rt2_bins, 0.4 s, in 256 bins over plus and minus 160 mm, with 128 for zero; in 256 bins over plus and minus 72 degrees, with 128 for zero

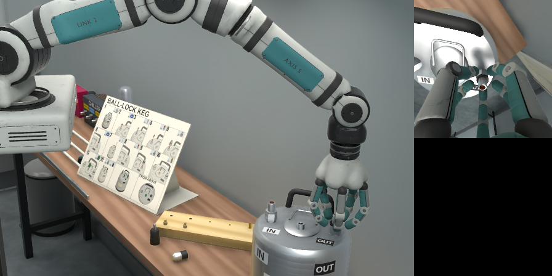R 715 -200 269, 0 0 -100, 28 -96 0, 35, tips 0 -26 146, 24 -8 146, 15 21 147, -15 21 146, -25 -8 146. Base. Camera 252 -1190 859, 17 92 -36, 99 -17 2

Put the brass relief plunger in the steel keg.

0 117 150 167 124 119 142 217 128 133 128 123 130 128 124 124 128 131 124 128 133 130 128 128 128 128
